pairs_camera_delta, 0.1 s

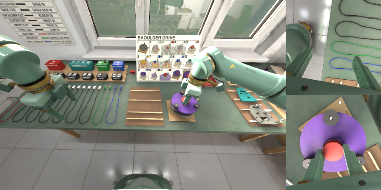R 215 20 479, 0 64 77, -36 72 -59, 37. L -298 49 375, 0 63 78, 9 -77 63, 77. Base. Head 0 51. Camera 495, 0 -63 -78

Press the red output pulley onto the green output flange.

R: position x=+0 y=+0 z=+1 grip=+14 | L: position x=+0 y=+0 z=+0 | base forward=+0 left=+0 turn_left=+0.0
